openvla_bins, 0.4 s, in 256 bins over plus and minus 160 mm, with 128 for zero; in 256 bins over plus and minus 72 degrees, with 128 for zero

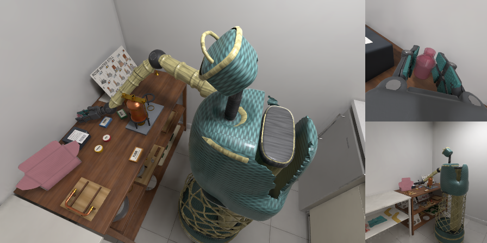R -724 -31 1343, -96 27 12, -14 -77 62, 42. Base. Camera 1091, -1 -62 -78

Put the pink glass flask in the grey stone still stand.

127 82 71 128 128 128 74 128 128 128
